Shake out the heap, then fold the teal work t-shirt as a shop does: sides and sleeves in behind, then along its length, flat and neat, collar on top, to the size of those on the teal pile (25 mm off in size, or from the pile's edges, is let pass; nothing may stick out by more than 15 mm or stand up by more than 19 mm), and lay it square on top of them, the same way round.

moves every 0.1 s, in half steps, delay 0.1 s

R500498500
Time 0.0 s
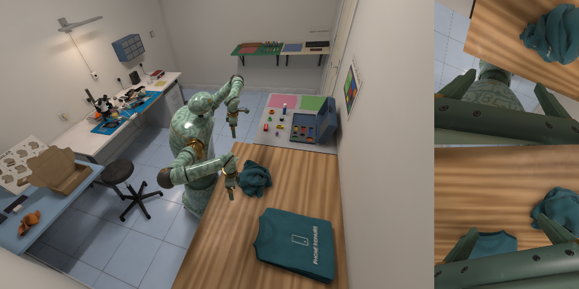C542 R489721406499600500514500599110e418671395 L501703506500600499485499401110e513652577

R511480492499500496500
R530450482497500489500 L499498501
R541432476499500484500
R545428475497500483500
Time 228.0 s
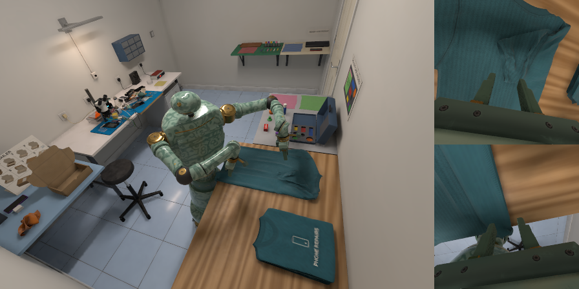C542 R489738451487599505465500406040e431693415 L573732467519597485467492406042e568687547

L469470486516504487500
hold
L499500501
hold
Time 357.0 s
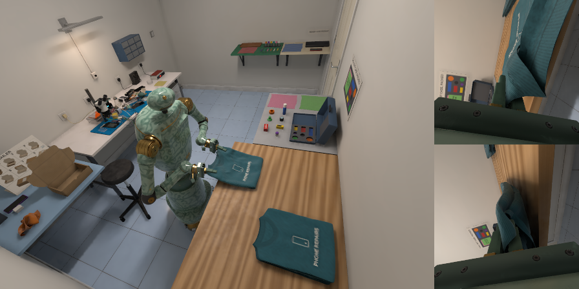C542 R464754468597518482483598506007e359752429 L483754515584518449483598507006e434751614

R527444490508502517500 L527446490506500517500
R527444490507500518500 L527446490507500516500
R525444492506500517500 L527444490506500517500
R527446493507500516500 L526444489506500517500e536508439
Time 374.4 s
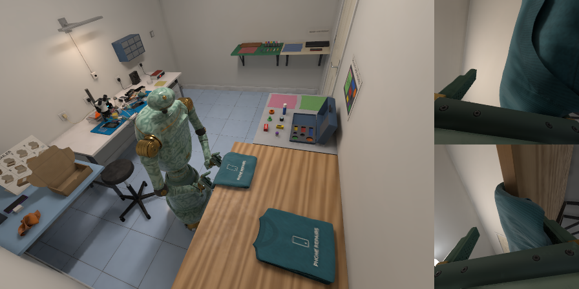C542 R461769472575435490562575476108e370760447 L478769513563435458562575476108e429760592

hold
R500500500
hold
hold
hold
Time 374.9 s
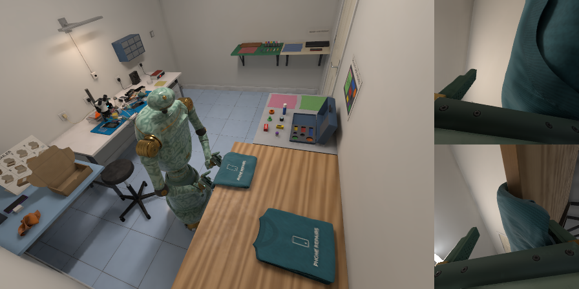C542 R461769472575434490562574476108e371760447 L478769513562434458562574476108e429760592

hold
R499502501 L500502500
R497516503501500501500 L499514501501500501500
R496530501501500504500 L496528501501500504500
R494534500501500504500 L494536503501500504500
R496532501503500503500 L496534501
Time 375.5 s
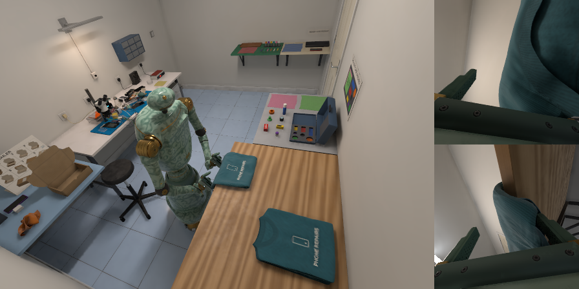C542 R460773473576436489561576476108e371761450 L477773514564436457561576477108e427761589

R508520497 L508520497501500501500
R520504492 L520504492
R524496490 L524496490
R523494492 L523492492
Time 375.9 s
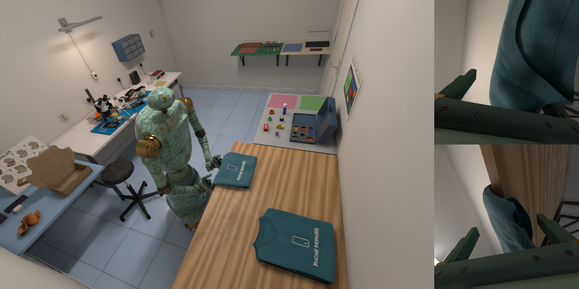C542 R463777472576436489560576477108e375761452 L480777513564436457560576477108e429761585

R514482494 L513484496
R504472499499500499500 L504472499499500499500
R499468501 L500468500
R499468501499500499500 L497468500
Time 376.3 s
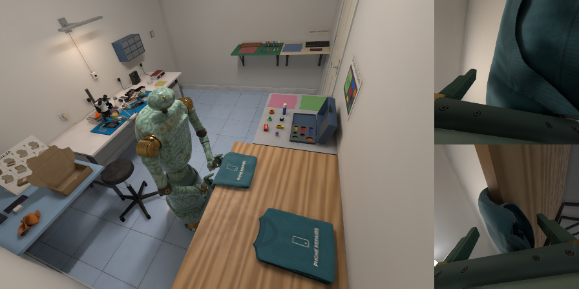C542 R465772471576436489561576477108e374761448 L482772512564436457561576477108e430760588

R499480501 L499480501
hold
L499500501500500497500
hold
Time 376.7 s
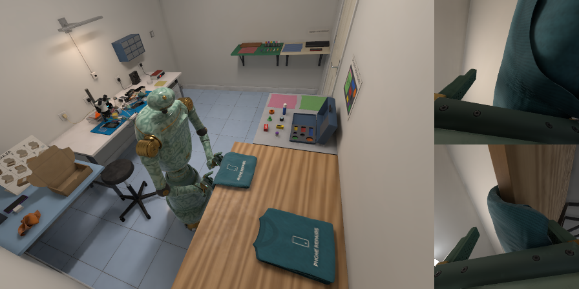C542 R465769471576436489561576477108e373760447 L482769512564436457561576477108e431760590

L500498500
hold
hold
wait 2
R504496499504500510497 L504498499503500511497
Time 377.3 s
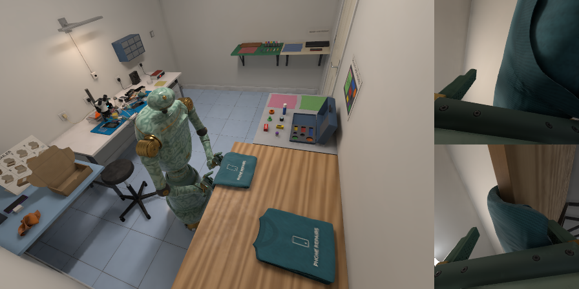C542 R465769471576436489561576477108e373760447 L482769512563435457562575477108e431760590

R507494496508500520494 L508496497507500521494
R507494496508498523500 L506494497510500524500
R508494497508498523500 L506494497510500524500
R508494497508500523500 L508494497510500524500
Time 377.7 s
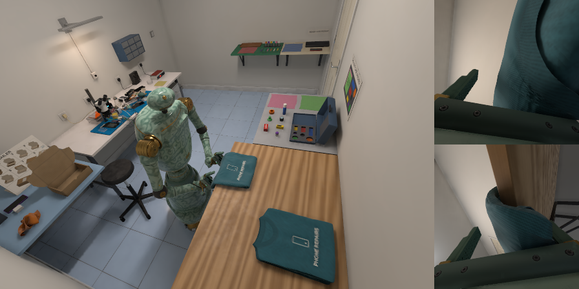C542 R467768470585450486548586482102e368759441 L484768511573450454547586482102e431758597

R506496497508500523495 L506496497508500523495
R494498503506500514500 L493498501506502514500
R484498507 L483498506e499496516
R480498508499500501500 L480500508e496498510
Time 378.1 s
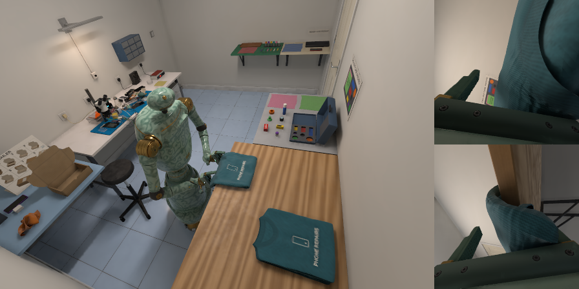C542 R466767470590460484538591486097e364758439 L483767511578461451537592486097e430757602

R477500508499500501495 L480500508500500500495e491500508
R477502508 L479500507e489500508
R480500508 L477500508e489500508
R480500508501500501500 L479500510501498501500e489498508
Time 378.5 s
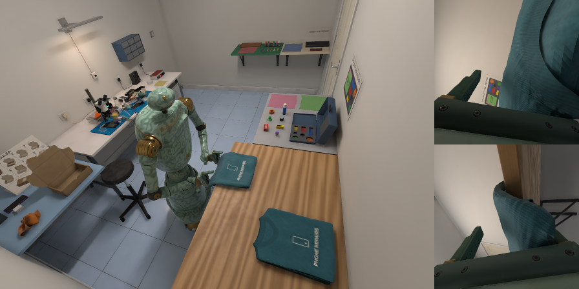C542 R462768472591461484537592485092e360757439 L478768513578461451537592486092e428757604

R479500507501500501492 L480500508500498503492
R484494504504500507500 L486494506501500507500
R493490504506500514492 L493488501506500514492
R496486504506500517500 L496486501506500517500
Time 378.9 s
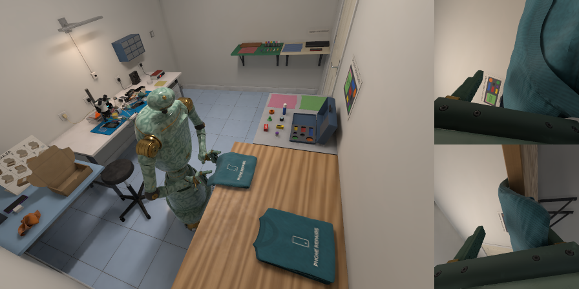C542 R459767473593467483531594488076e356756438 L475767514581467451531594488076e426756608

R494486503506500514492 L494488503506500517492
R494488503506498514500 L496488501506500514500
R497490503504498513492 L497490500504502513492
R499490501504500513500 L499490501504500513500
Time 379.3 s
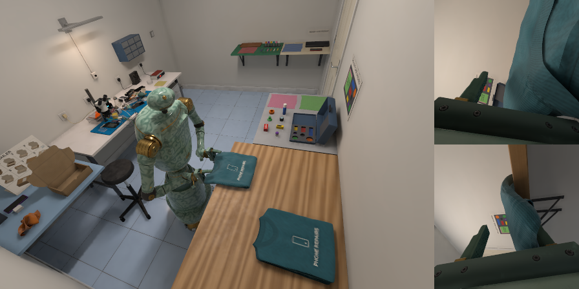C542 R458764473596479482520598492061e352755436 L475764514584479450520598492061e424755611

R499490501506500511492 L499488501506500511492
R499488501506500511500 L497488500506500511500
R499490501506500511500 L497492500504500513500
R497494500501500507500 L497494500
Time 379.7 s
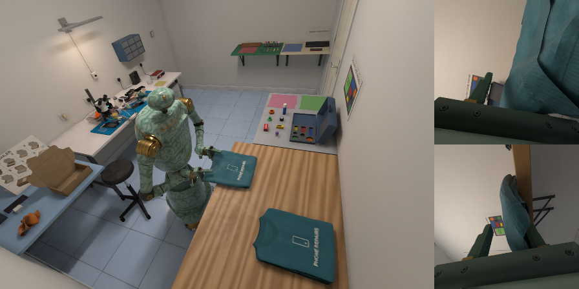C542 R458762474598489482511599496053e350754436 L474762514585489449510599496053e423754613

L499496501
R500498500500500500500
hold
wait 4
R499504501500500500491 L500504500501500501491
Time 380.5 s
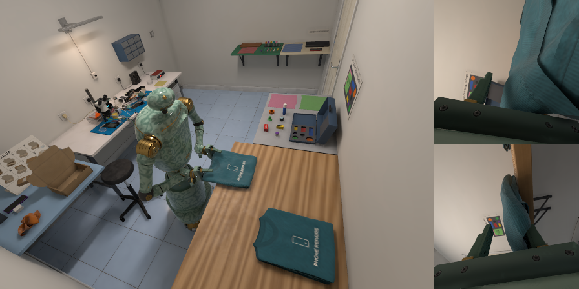C542 R458762474598490482510599496053e350754436 L474762515585490449510599496053e423754614

R500508500501500501482 L500508500503500503482
R501508501501500504500 L500508500
R501508501501502504491 L501508499500500503491
R501508501 L501508499
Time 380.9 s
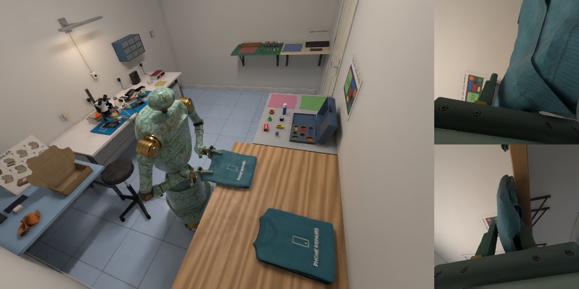C542 R458764474598492481508600497026e350754437 L474764515586492449508600497026e423754613

R500508500501500501490 L500508500501502501490
R500506500 L500508500501502501500
R500508500501500501492 L500508500501500501492
R500508500e507502496 L500506500
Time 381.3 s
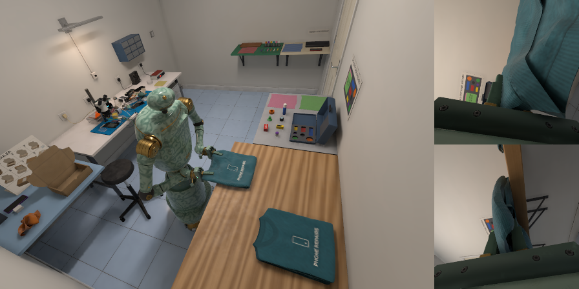C542 R458765474598493481507600498009e350754437 L475766514585493448507600498010e423754613

R500506500 L500506500
hold
L500500500500500500497
R499500501500500500497 L499500501500500500496
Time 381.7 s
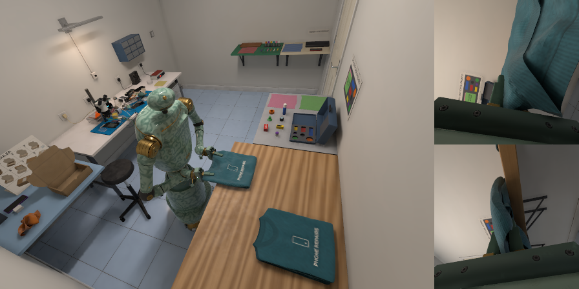C542 R458767474598493481507600498009e351754437 L475767514585493449506600498010e423754613

L500500500500500500504
R500500500
L500500500500500500490
hold
hold
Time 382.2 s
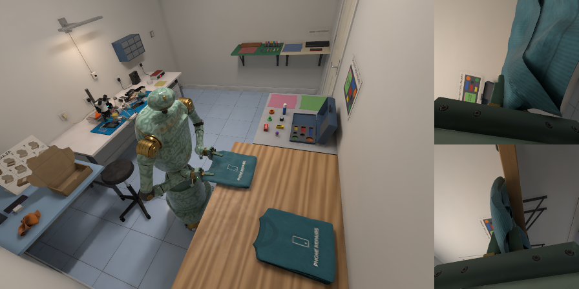C542 R458767474598493481507600498009e351754437 L475767514586493449506600498009e423754613

R500500500
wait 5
R506476497503500511500 L507476499504500510500
R511452494507500521500 L511452497507500521500
R511444497510500524500 L510444496508500525500
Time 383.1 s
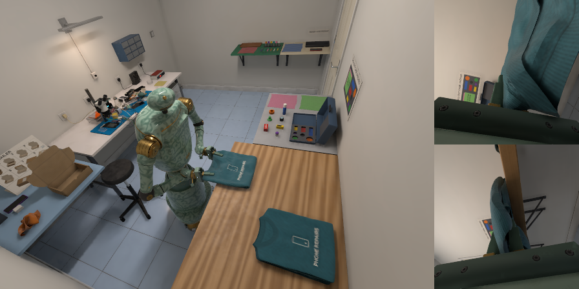C542 R459763473598499481501600500009e350754436 L476763514586499449501600500009e423754614

R513444496508500523500 L511446494510500524500e510502493
R518448493507500518500 L518450493508500520500e518504485
R521456493506500514500 L523458492506500514500e520506477
R523460492504500513500 L523460492504500513500e520508475
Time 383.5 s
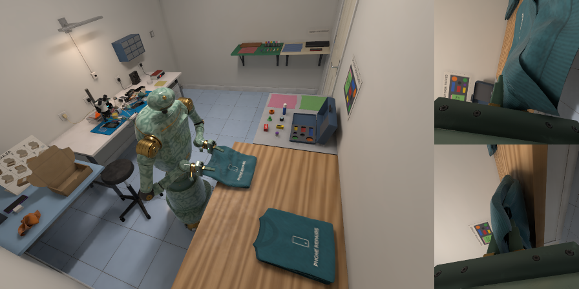C542 R463752472597516481485599506009e353755437 L479752513585517449484599506009e426755611

R524460490504500513500 L523460492504500513500
R524460490506500514500 L523460492506500514500
R523462492507500513500 L523460492507500513500
R523462492506502511500 L523460492506500511500
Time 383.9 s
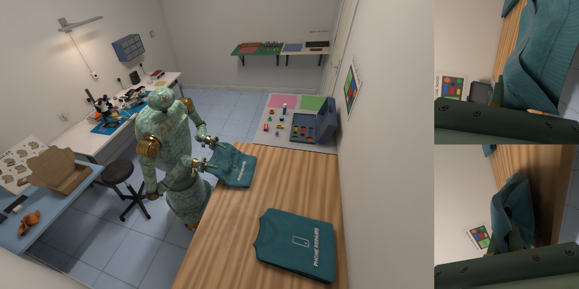C542 R468743470595527482475596509009e363758440 L485743511582527450475596509009e431757603

R521462493506502511500 L520464492504500513500
R511476497503500508500 L513478496
R503492500
hold
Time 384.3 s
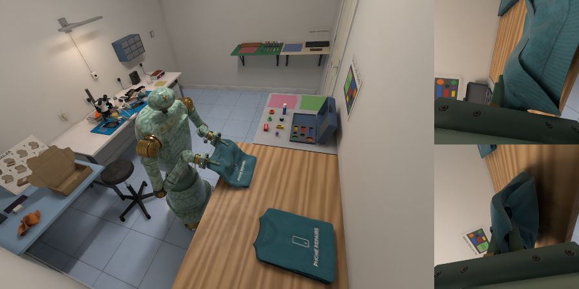C542 R471737469593534483468594512009e370760444 L488737509580534451468594512009e433758597

hold
hold
hold
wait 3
R520478492499500496500 L518478493500500497500
